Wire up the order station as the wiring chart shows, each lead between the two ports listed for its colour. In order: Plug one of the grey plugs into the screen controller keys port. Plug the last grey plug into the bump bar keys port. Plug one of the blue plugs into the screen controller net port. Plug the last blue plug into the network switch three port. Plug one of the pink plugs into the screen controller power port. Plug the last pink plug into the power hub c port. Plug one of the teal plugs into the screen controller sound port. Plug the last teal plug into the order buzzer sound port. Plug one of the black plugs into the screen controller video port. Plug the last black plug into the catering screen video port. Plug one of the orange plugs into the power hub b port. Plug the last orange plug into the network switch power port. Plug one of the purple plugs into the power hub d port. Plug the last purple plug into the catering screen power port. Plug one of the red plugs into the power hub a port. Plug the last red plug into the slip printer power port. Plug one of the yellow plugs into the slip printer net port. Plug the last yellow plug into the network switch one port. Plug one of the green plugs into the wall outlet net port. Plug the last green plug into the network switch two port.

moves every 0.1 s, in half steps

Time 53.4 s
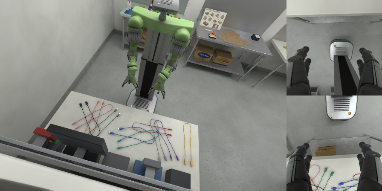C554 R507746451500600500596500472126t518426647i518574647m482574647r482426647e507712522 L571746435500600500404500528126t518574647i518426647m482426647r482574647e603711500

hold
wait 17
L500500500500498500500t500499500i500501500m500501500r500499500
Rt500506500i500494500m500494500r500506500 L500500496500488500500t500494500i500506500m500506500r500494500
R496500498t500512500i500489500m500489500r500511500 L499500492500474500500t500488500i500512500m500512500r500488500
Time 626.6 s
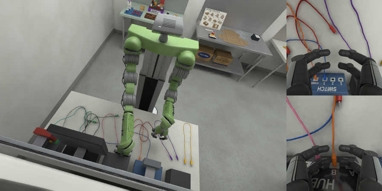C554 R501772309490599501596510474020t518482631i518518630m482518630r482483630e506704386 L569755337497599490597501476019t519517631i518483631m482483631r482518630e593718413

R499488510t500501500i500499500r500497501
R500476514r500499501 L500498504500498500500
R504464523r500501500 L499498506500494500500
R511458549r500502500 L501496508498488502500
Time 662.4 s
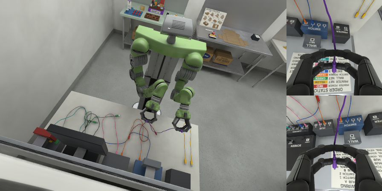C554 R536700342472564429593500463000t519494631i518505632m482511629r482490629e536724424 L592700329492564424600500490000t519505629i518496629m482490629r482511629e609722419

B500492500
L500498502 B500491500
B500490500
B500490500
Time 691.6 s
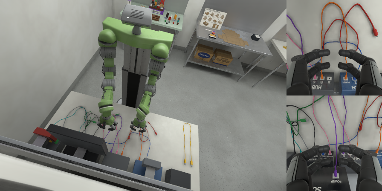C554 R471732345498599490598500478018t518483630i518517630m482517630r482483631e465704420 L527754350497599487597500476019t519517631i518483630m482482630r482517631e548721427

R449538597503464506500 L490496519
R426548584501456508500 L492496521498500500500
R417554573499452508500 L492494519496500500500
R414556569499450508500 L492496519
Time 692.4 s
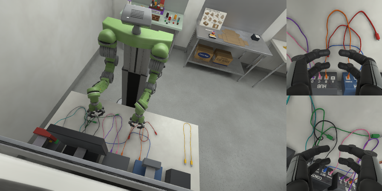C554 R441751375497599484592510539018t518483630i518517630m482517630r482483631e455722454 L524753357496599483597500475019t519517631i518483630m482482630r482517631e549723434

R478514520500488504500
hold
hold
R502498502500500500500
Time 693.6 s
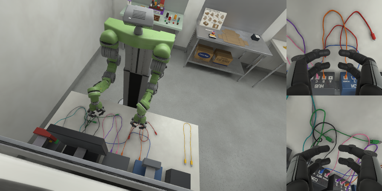C554 R444753376497598483589511544018t518483630i518517630m482517630r482483631e460723455 L530752355497599483597499475019t519517631i518483630m482482630r482517631e554723432

B500543501
B500551501
R502498502 B501556501
B501561500
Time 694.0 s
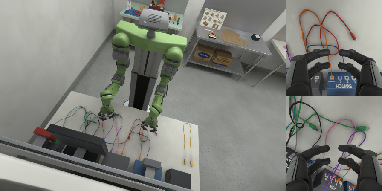C554 R467752370496598483589511544018t518483630i518517630m482517630r482483631e480723450 L552752350496599483597500476019t519517631i518483630m482482630r482517631e574723427

B500563500
B500565501
B500564501
B500563501
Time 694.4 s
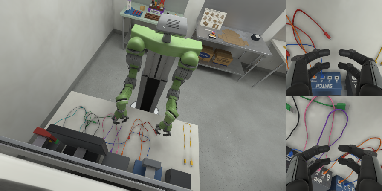C554 R494752363496598483589511544018t518483630i518517630m482517630r482483631e507723443 L580753343496599483597500476019t519517631i518483630m482482630r482517631e601723421

B500559501
B501554501
B501547500
B500540500
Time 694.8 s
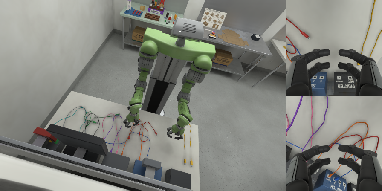C554 R516752357496598483589511545018t518483630i518517630m482517630r482483631e529723437 L602753337496599483597500476019t519517631i518483630m482482630r482517631e623723415

B500531500
B500522500
B500512500
hold
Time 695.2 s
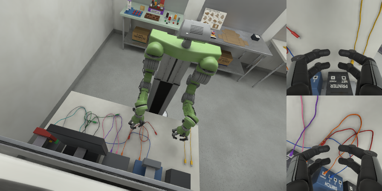C554 R524752355496598483589511545018t518483630i518517630m482517630r482483631e539723435 L610753335496599483597500476019t519517631i518483630m482482630r482517631e633723413

hold
hold
hold
hold
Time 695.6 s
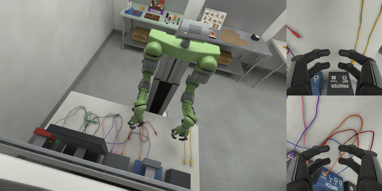C554 R523753356496598483589511545018t518483630i518517630m482517630r482483631e539723435 L608753336496599483597500476019t519517631i518483630m482482630r482517631e633723413

hold
R518504502502500500500t500498500i500502500m500502500r500498500 L508498497500496500500t500502500i500498500m500498500r500502500
R538510502504500498500 L515498492502492500500
R572522502506500497500 L528498481504486500500
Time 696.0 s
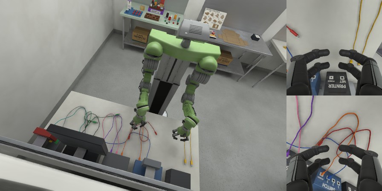C554 R528754356497599485589510545021t518481630i518519630m482519631r482481631e540723435 L611752334497599484598500480022t519519631i518481631m482481631r482519631e633723412

R600530503508500497500 L542498470504482498500
R618534503510500497500 L555496460506476499500
R624536504511500495500 L561494457508472499500
R626536504511500495500 L564494453508470499500
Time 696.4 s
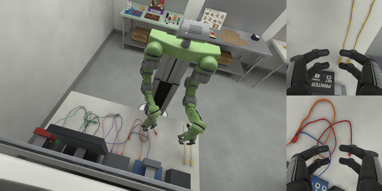C554 R553762356498600493589505545022t518481630i518519630m482519631r482481631e544726433 L623752325500599489600500498022t519519631i518481631m482481631r482519631e634720404

R620538503511500495500 L561496455506470501500
R592546502509498495500 L557496460506474501500
R558550502504498496500 L548494467506478501500
R528542503502500498500 L535494476504484500500e509480471
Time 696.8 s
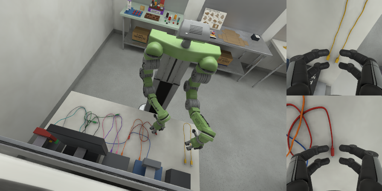C554 R571772357500600499589501546022t518481630i518519630m482519631r482481631e549729429 L634751317500600495599501516022t519519631i518481631m482481631r482519631e637716393

R508528503 L520496486500490500500e506484483
L508496497e503492492
R498502504 L502498502498498498500e500498498
R498498502
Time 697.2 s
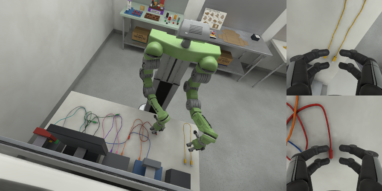C554 R571774357500600499589501546022t518481630i518519630m482519631r482481631e549731429 L636751316501600495598500520022t519519631i518481631m482481631r482519631e637714392

L500500502500500500500
L500498502
hold
hold
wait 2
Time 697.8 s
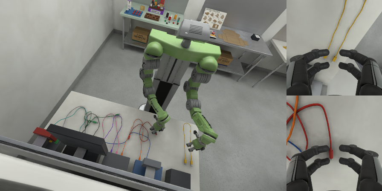C554 R571774357500600499589501546022t518481630i518519630m482519631r482481631e549731429 L636751316501600495598500519022t519519631i518481631m482481631r482519631e637714392

R498498502
L498498502
hold
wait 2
R492506503500500498500
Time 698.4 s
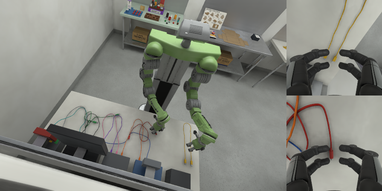C554 R571774357500600499589501546022t518481630i518519630m482519631r482481631e549731429 L636751316501600495598500519022t519519631i518481631m482481631r482519631e637714392

R486516502500502498500
R486524502
R490528501
R494524501498500500500
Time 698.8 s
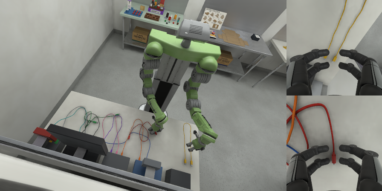C554 R568779357501600499589500545022t518481630i518519630m482519631r482481631e548733430 L636751316501600495598500519022t519519631i518481631m482481631r482519631e637714392

R498516502
R500508504
hold
R500500502
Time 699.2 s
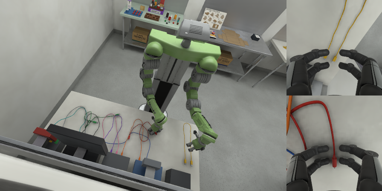C554 R568781357501600498589500545022t518481630i518519630m482519631r482481631e548735431 L636751316501600495598500519022t519519631i518481631m482481631r482519631e637714392

hold
Rt500504500i500497500m500497500r500503500
Rt500506500i500495500m500495500r500505500
hold
Ri500495500m500495500r500505500
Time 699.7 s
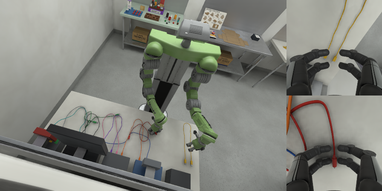C554 R568781357501600498589500545012t518486630i518515630m482515631r482485631e548735431 L636751316501600495598500519022t519519631i518481631m482481631r482519631e637714392

Rt500502500i500495500m500495500r500505500
Rt500502500m500495500r500505500
Rt500503500i500495500m500499500r500501500
Rt500503500i500495500
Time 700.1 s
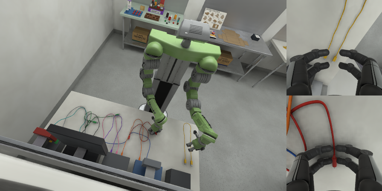C554 R568781357501600498589500545004t518489630i518510630m482513631r482487631e548735431 L636751316501600495598500519022t519519631i518481631m482481631r482519631e637714392

Rt500504500i500495500m500500499r500500499
Rt500504500i500495500
Rt500504500i500495500
Rt500504500i500495500
